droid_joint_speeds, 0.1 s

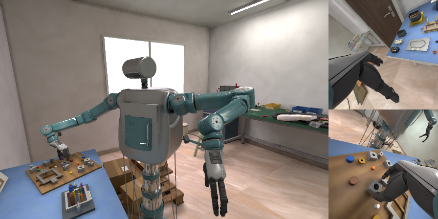R joints 6 63 -2 64 96 -99 -122, 284 -534 69, 0 0 -100, -16 99 0, 32, tips 15 15 125, 15 79 125, 6 44 75. L joints 50 104 -58 124 57 -57 68, 373 500 248, 0 0 -100, -86 -50 0, 96, tips 15 12 123, 21 -106 124, 4 -106 125. Torso joints 425. Base. Camera 821 598 606, -85 -50 -19, -50 86 -2

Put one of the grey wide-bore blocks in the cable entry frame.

[-0.02, 0.00, 0.00, 0.03, 0.01, 0.01, 0.02, 0.67, 0.000, 0.000, 0.000, 0.000, 0.000, 0.000, 0.000, 0.000, 0.000, 0.00, 0.00, -0.01, -0.01, 0.00, 0.01, 0.00, 0.00, 0.000, 0.000, 0.000, 0.000, 0.000, 0.000, 0.000, 0.000, 0.000, 0.001, 0.000, 0.000, 0.00]
